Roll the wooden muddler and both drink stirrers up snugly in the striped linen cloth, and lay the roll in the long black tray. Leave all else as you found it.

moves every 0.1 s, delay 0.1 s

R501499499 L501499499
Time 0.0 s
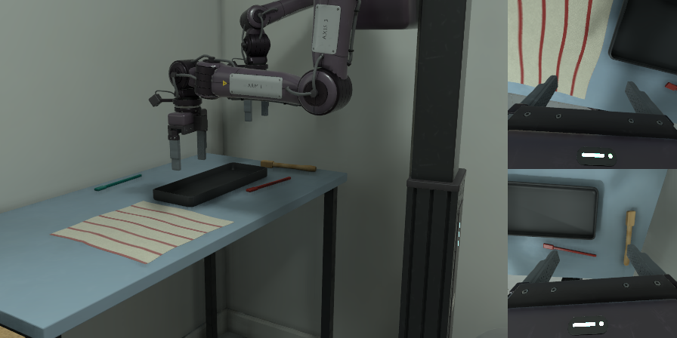C514 R501568689500600500542500591110e563471716 L459581596500600500541500591110e536531548

B501503500
B505510500
B509520500
B514530500
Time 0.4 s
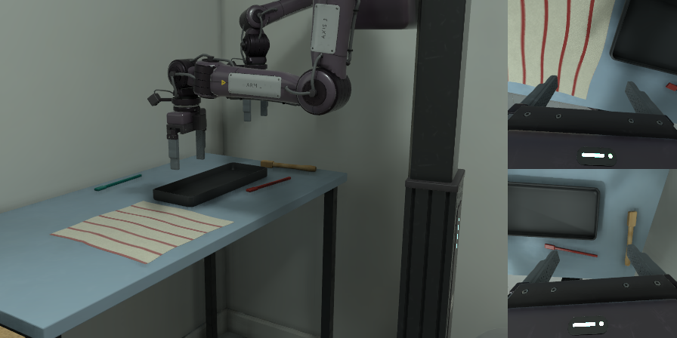C514 R499568688500600499542501591110e562471715 L457581595500600499541501591110e534531547

B518539500
B521547500
B523553501
B525556501
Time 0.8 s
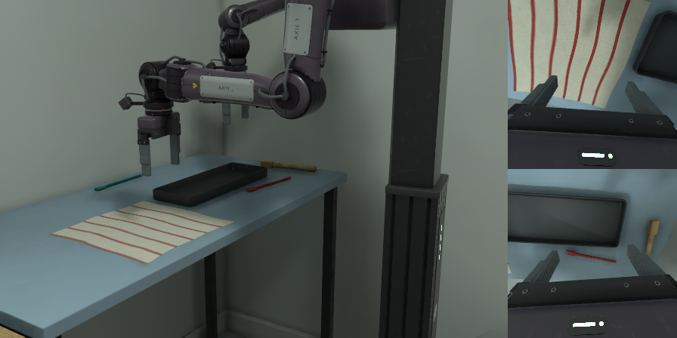C514 R483568674500600500542500591110e548471703 L441581581500600500541500591110e521531535

B527558500
B527560500
B526559500
L500500498 B525555500
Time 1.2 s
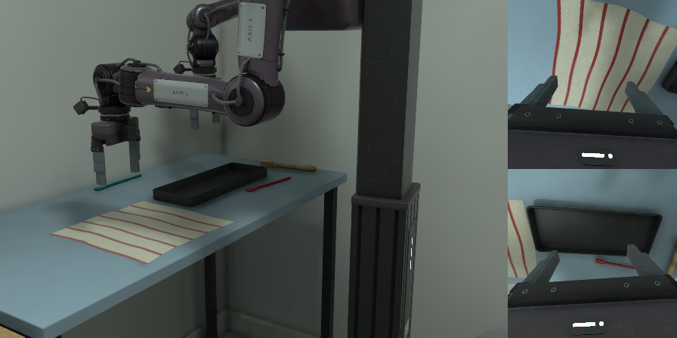C514 R462568655500600500542500591110e527471685 L420581562500600500541500591110e500531516

B523551500
B521545500
B517537500
B513528501
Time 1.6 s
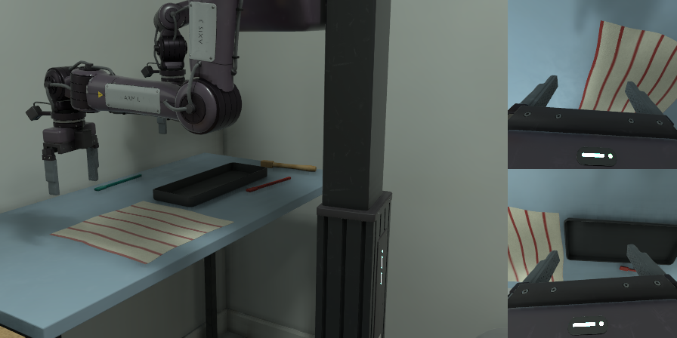C514 R443567638500600500542500591110e508471668 L402581546500600500541500591110e481531500

B508519500
B504509500
hold
hold
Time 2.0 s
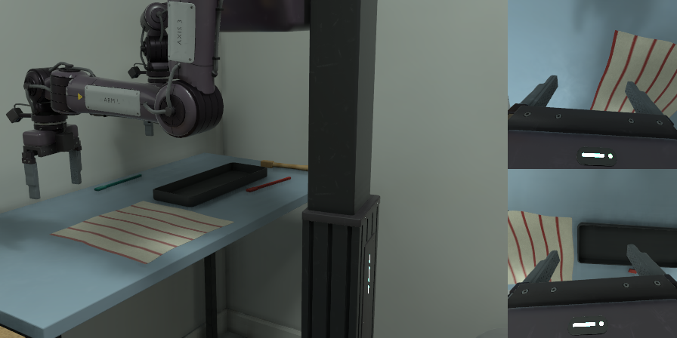C514 R437567633500600500541500591110e501471662 L396581541500600500541500591110e474531493

hold
hold
hold
R499499497
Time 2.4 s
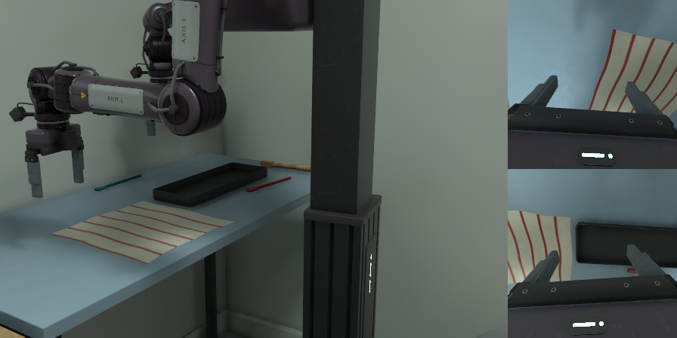C514 R438568634500600500542500591110e501471662 L397581542500600500541500591110e474531493

hold
hold
hold
R511497508500500500460
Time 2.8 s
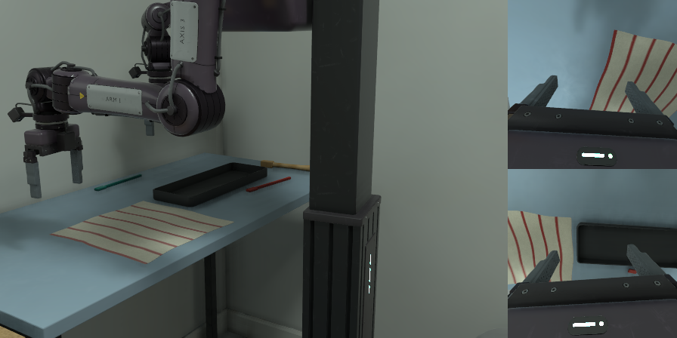C514 R438567634500600500541500591110e500471662 L396581541500600500541500591110e473531493

R522494518500500500460
R532492526500500500460
R538491531
R541491533
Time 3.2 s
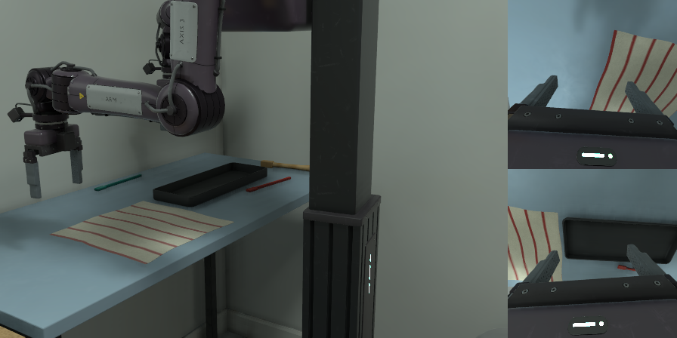C514 R448565643500600500541500591108e510469665 L396581541500600500541500591110e473531493

R541490533500501500460
R540490533500501500460
R539490533500500500469
R539490533
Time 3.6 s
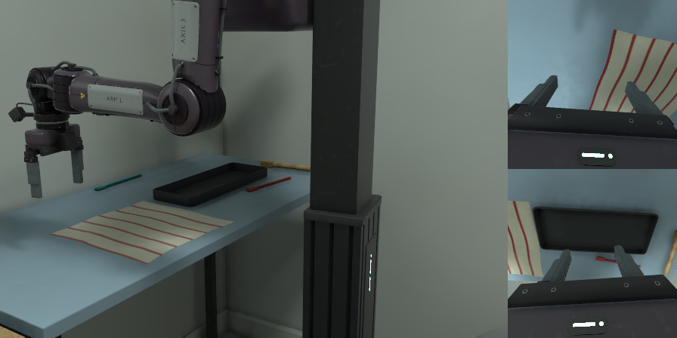C514 R466561659500600499542501591070e531464666 L397581541500600500541500591110e473531493

R540490533
R540491533
R540491532
R540490533501501499500
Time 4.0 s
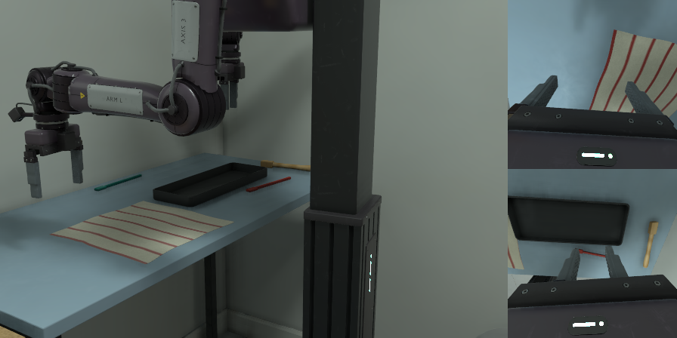C514 R483557674499600499542501591040e548459663 L396581541500600500541500591110e473531493

R540490533
R540490533
R540490533e517497491
R540490533e514498493
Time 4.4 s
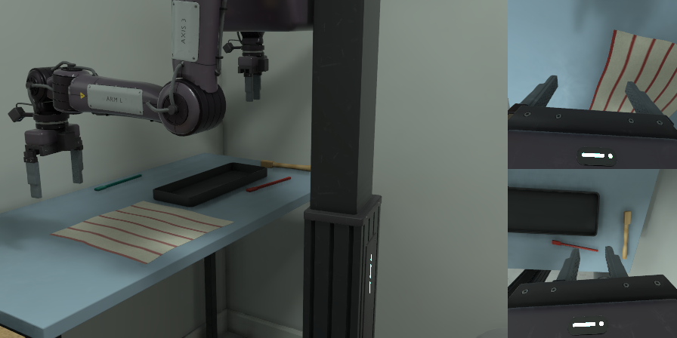C514 R500553690500600500543500590040e559455659 L396581541500600500541500591110e473531493

R539490532e511498494
R538490531e506498496
R536492529e503501499
R527493522
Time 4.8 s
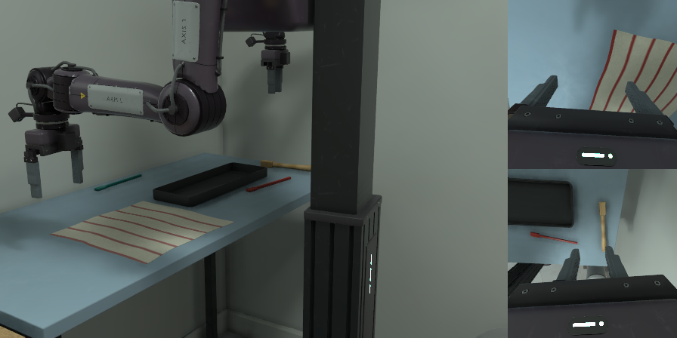C514 R517549705500600500543500590040e565454655 L396581541500600500541500591110e473531493

R516495513
R508497505
hold
hold
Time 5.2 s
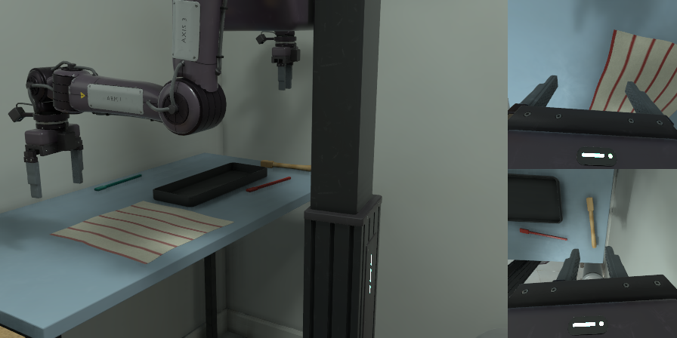C514 R523548711500600500543500591040e565454655 L396581541500600500541500591110e473531493

hold
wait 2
R501499498
R501498497
hold
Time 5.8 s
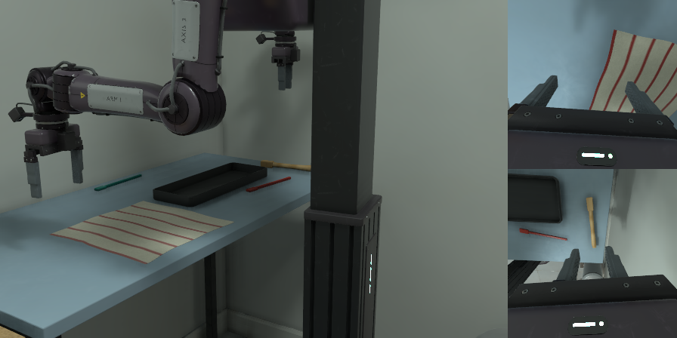C514 R523548711500600500543500590040e565454655 L396581541500600500541500591110e473531493

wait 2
L500499500
L498498503500502501500
L494495508501504504500
L489491515501507506500
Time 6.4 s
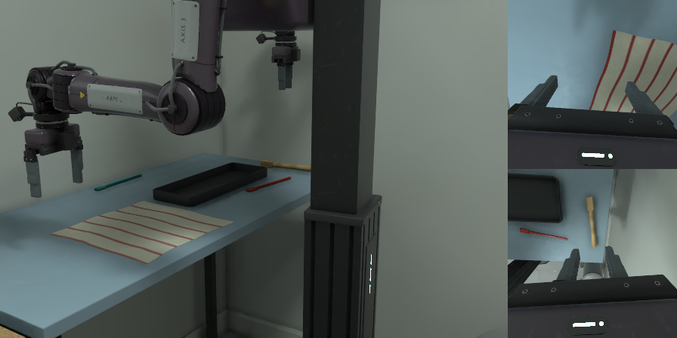C514 R523548711500600500543500590040e566454655 L396581542500600500542500591110e473531493

L485487522502510509500
L483484528502512511500
L482480535502515513500
L483477540503518514500
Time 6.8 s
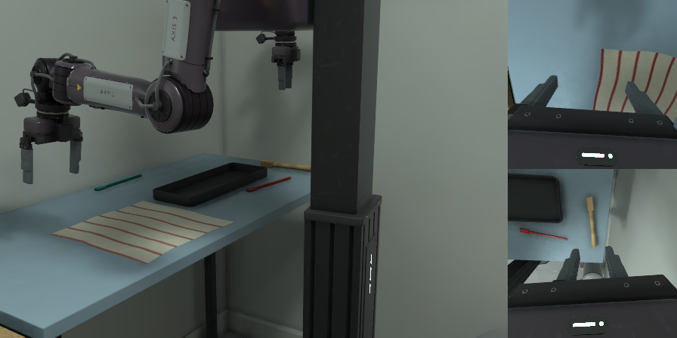C514 R523548711500600500543500590040e566454655 L390576552487599502554505584110e467530493

L485476543503521515500
L488476546502523516500e467491502
L492477547501525516500e462488501
L497479545500527516500e463485500
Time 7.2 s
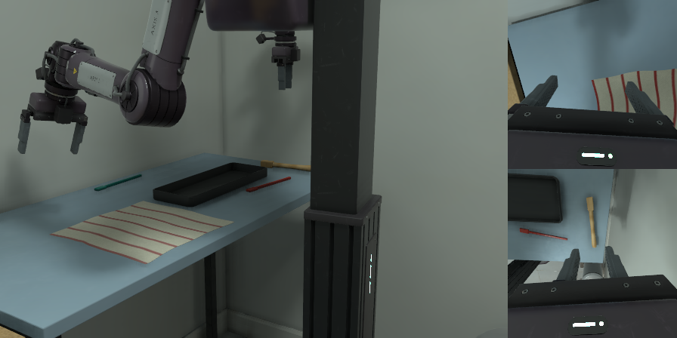C514 R523548711500600500543500590040e566454655 L382566571467593512575519564110e455527493

L503484540499529515500e463483499
L507491533497530513500e462480499
L509498524495529511500e463476499
L510504515493529509500e463472498
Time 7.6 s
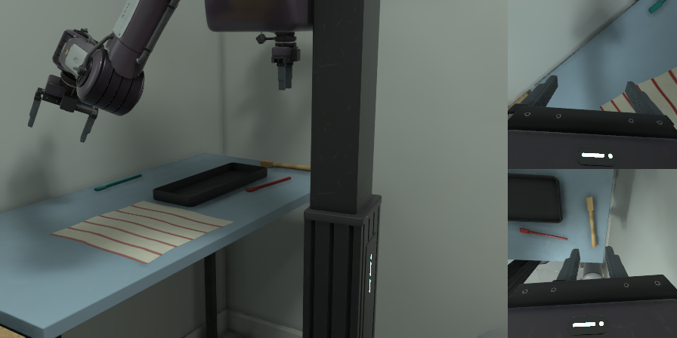C514 R523548711500600500543500590040e566454655 L382559590455585527588539526110e438520492

L509509506491528507500e464469498
L506510498490526505500e466466499
L504507493491524502500e467463500
L503504490492522499500e470461502
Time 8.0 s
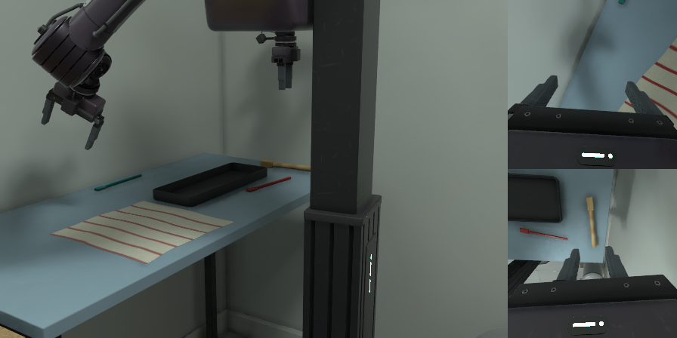C514 R523548711500600500543500590040e566454655 L386562594458584534585550483110e422506490

L502500488493519497500e474460503
L501496486493515496500e477459504
L500494482492513495500e480459505
L498492478492511494500e484460504
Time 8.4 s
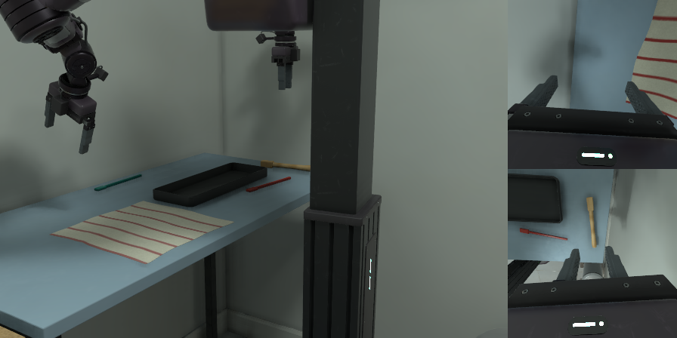C514 R523548710500600500543500590040e566454655 L386563590470589535577544454110e410489490

L495491472491507493500e487460502
L492490467491505493500e490462502
L490488464490503493500e492462502
L490487463490500494500e495466500
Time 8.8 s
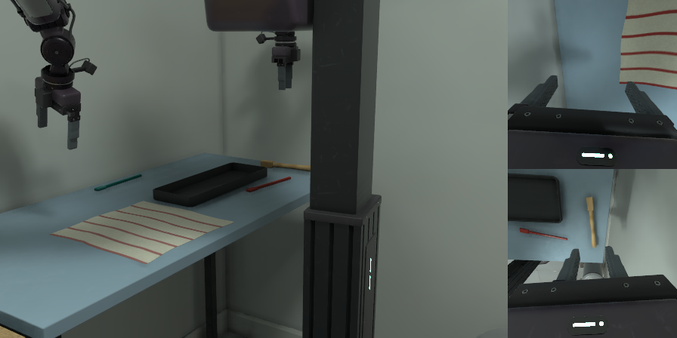C514 R523548711500600500543500590040e566454655 L384560578483595526574530439110e404471489

L490486463491498494500e497468500
L490485464492497494500e498469499
L490485465492497495500e500474499
L492486468493496495500e501477501
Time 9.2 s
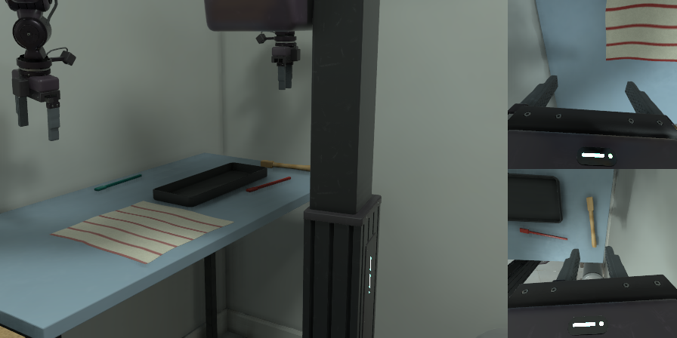C514 R523548711500600500543500590040e566454655 L380554562492599512577514438110e403456487

L493487472494496496500e501483499
L495487477495496497500e501487500
L496490482496497497500e501488502
L498493486497498498500e501492503
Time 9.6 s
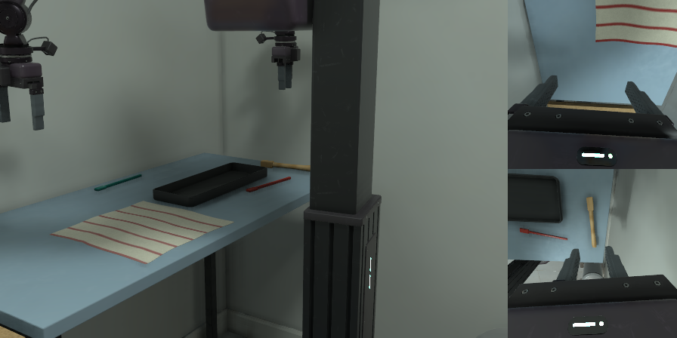C514 R523548711500600500543500590040e566453655 L377548550498600503581503442110e403448485

L499495491498498499500e501494502
L500497496
hold
hold
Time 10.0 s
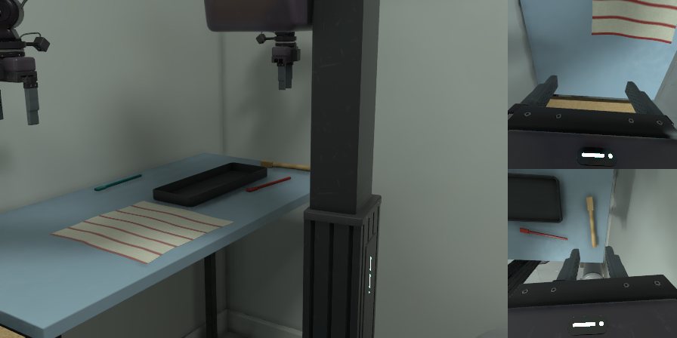C514 R523548710500600500543500590040e566454655 L376546547500600500583500444110e404445485

hold
hold
L501499497
hold
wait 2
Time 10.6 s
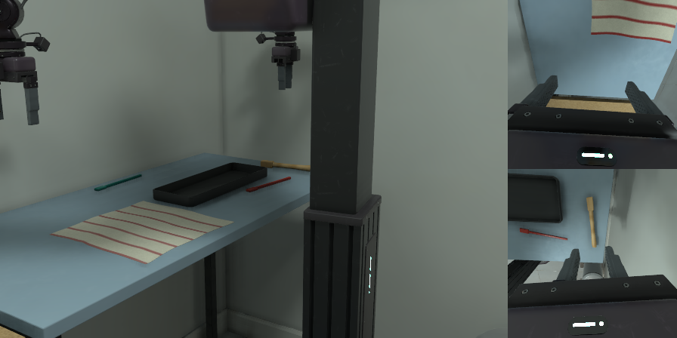C514 R523548710500600500543500590040e566454655 L376546546500600500583500444110e404445485

R501501498 L501502498
R501506498e497506502 L501506498e500508502
R500512498e497513502 L501512498e500514502
R500517499e497520502 L501518499e500520502
R500522499e497523502 L500522499e500523503
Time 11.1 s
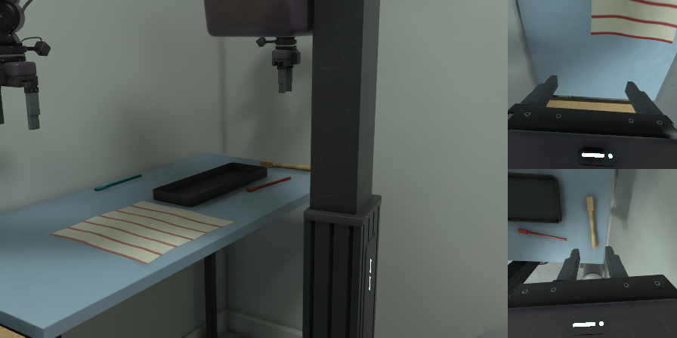C514 R523551710500600500543500590040e566456655 L376549546500600500583500444110e404448485

R501527499e497524502 L500527498e499526503
R500525499e496522503 L501526498e499524503
R500517498e497518502 L501519499e500519503
R501517498e498519501 L501518499e500520503
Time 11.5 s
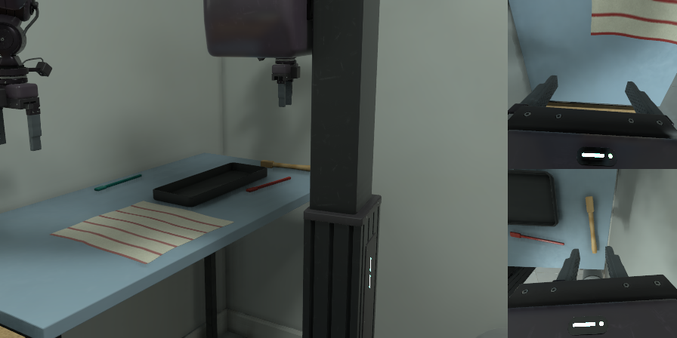C514 R523562711500600500543500590040e565466655 L376560546500600500583500444110e404458485

R502520498e498523501 L501520498e500522502
R501522499e497524502 L501522498e500523502
R500521499e497523502 L500521499e500523503
R500521499e498523502 L500522499e500523503
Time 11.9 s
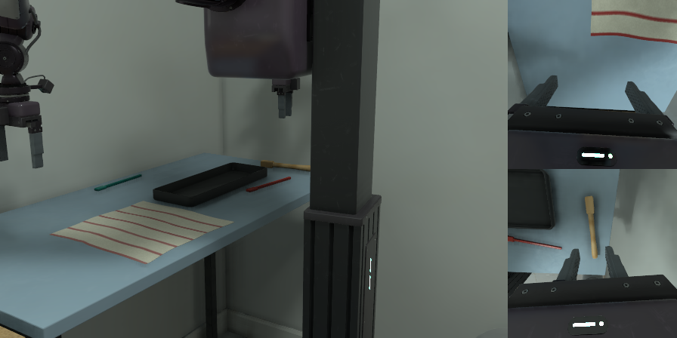C514 R524571710500600500543500590040e565475655 L376569546500600500583500444110e404467485

R500520498e498523501 L501522499e500523502
R501521498e498523501 L501522498e500523502
R501521499e498523502 L501522498e500523502
R501521499e497524502 L501521499e500523502
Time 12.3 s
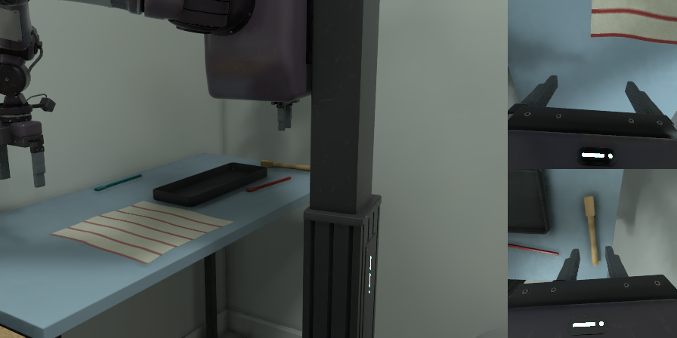C514 R523581710500600500543500590040e565485655 L376580546500600500583500444110e404477485

R500518499e498523501 L501518499e500521502
R500512499e499520500 L500513499e500517501
R501505498e498513501 L500506498
R501501498e498504501
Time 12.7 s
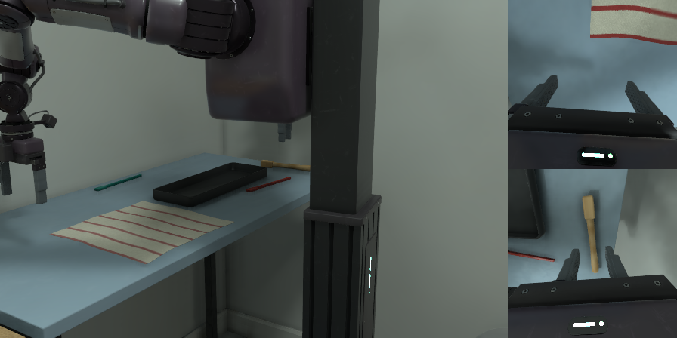C514 R523589711500600500543500590040e566495655 L376588546500600500583500444110e404486485

hold
hold
hold
hold
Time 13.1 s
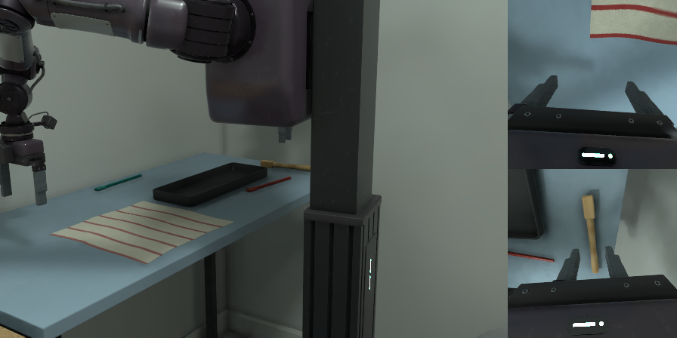C514 R523590710500600500543500590040e566496655 L376588546500600500583500444110e404487485

R500515498500500500503
R500532498
R501539498500499500500
R501539498
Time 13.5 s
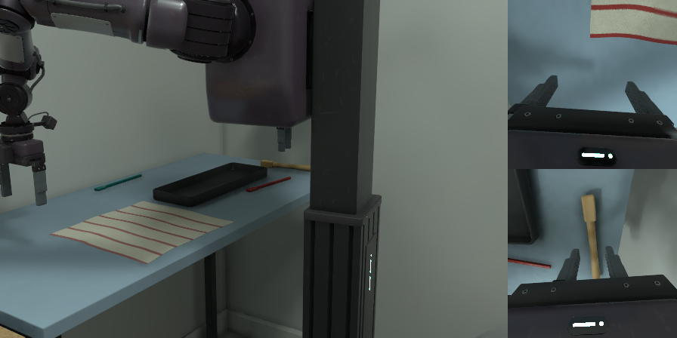C514 R523599710501600500542500591040e563496656 L376588546500600500583500444110e404487485

R501532499
R501523499
R501512498
hold
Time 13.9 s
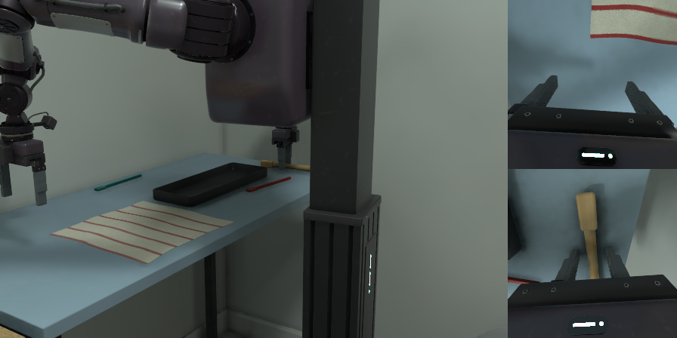C514 R524612710501600500542500591043e558499659 L376588546500600500583500444110e404487485

hold
R500498499500499501460
R500499499500499501460
R500499499500500500460
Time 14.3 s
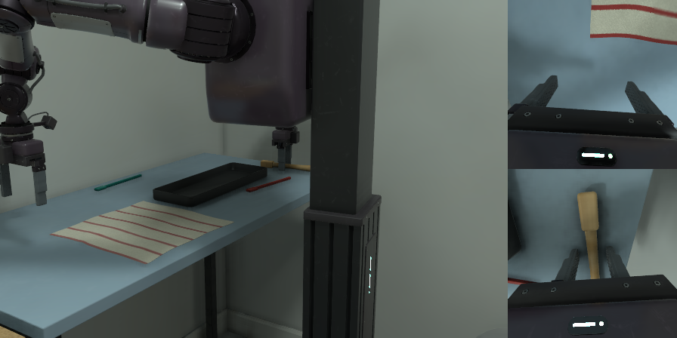C514 R523612710500600500541500591043e558499659 L376588546500600500583500444110e404487485

hold
R500499499
R501499499500500500470
hold
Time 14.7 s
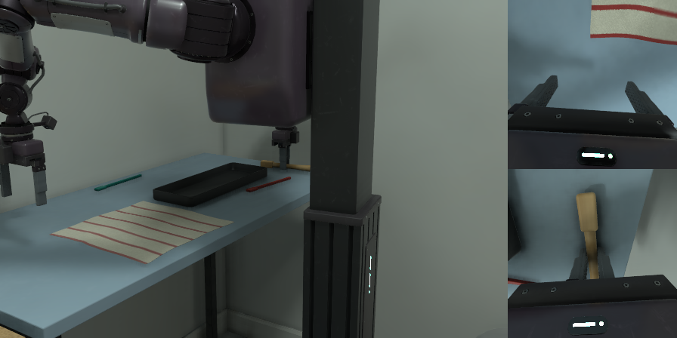C514 R523613710500600500541500591015e557499660 L376588546500600500583500444110e404487485

hold
R501497499
R500486499
R500474499
R501470498
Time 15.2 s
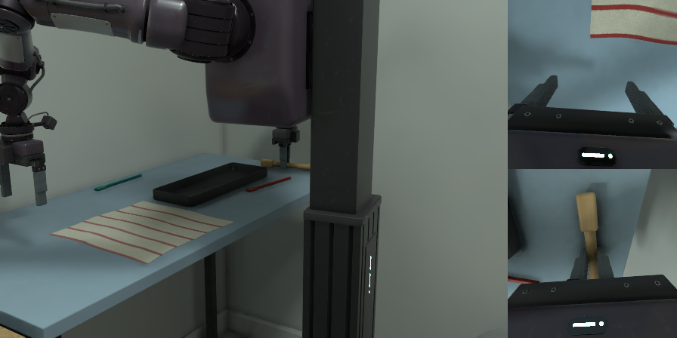C514 R523610710500600500541500591014e559498659 L376588546500600500583500444110e404487485

R501474498
R500485499
R500495499
R500499499
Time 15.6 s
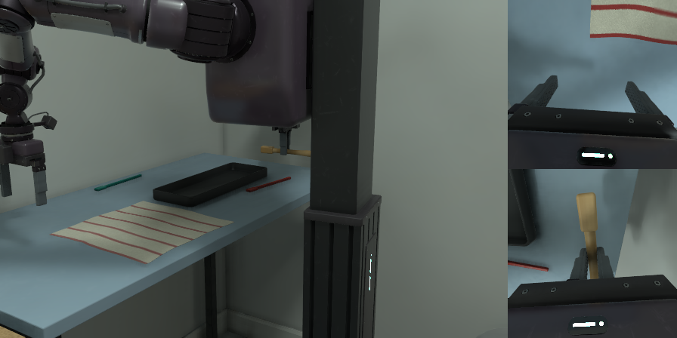C514 R524600710500600500541500591014e563496657 L376588546500600500583500444110e404487485

hold
R499498497
R493498488501497500500
R485499478501494500500
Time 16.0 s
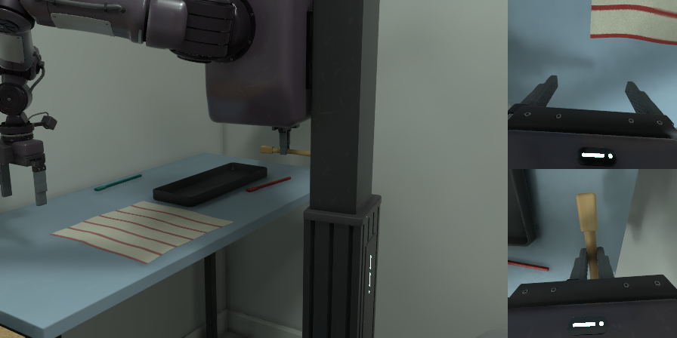C514 R523600710500600499541501591014e563496657 L376588546500600500583500444110e404487485

R477499467500491500500
R471499459500488500500
R468499456500487500500e501504501
R467499455499487500500
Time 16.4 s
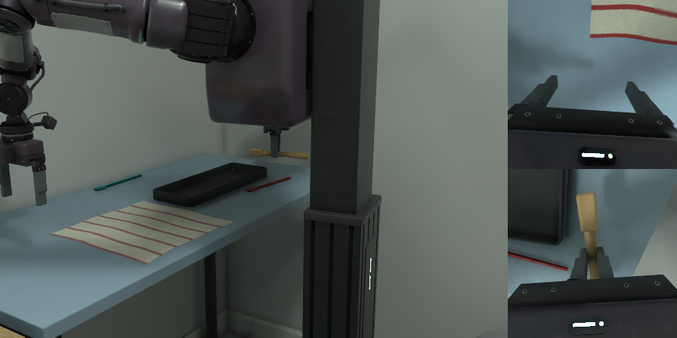C514 R514600697500600500529500596014e565495655 L376588546500600500583500444110e404487485

R467499455499487500500
R469499455500486500500
R468499455500486501500
R468499455500487500500
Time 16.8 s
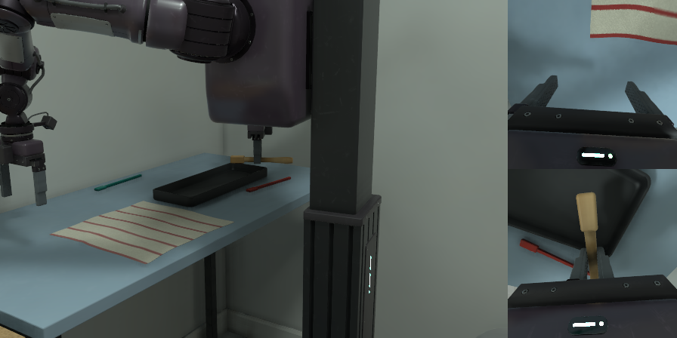C514 R499600677500600500508500600014e562497657 L376588546500600500583500444110e404487485

R467499455500487500500
R467499455500487500500
R468499455500487500500
R468499455499487500500
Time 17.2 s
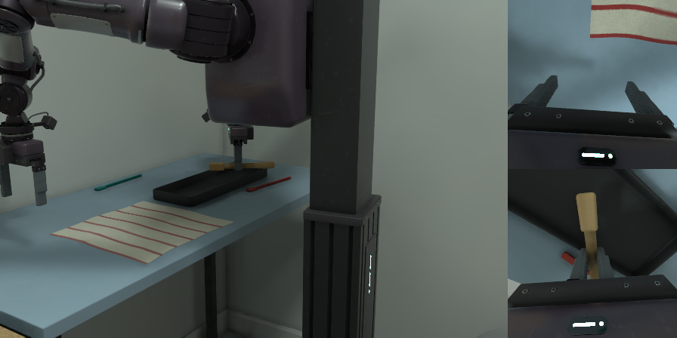C514 R485600657500600500488500599014e552500662 L376588546500600500583500444110e404487485

R468499455499487500500e453511511
R467499455500486500500e450509510
R467498456501486501500e447511505
R468499454500487500500e444512501
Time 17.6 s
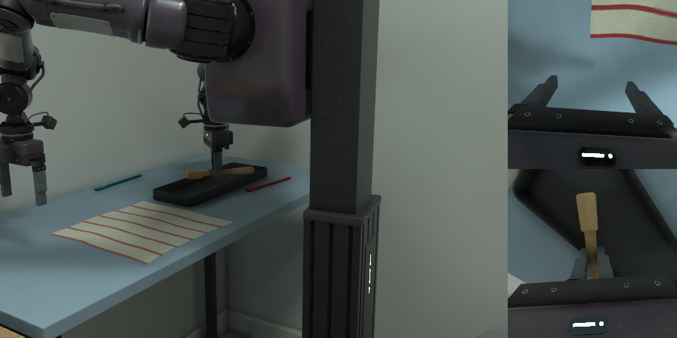C514 R471600638500600500468500595014e533505666 L376588546500600500583500444110e404487485

R468499454500487500500e439507496
R468499455500487500500e435496491
R468499455500487501500e436489486
R468499456500487501500e437487479
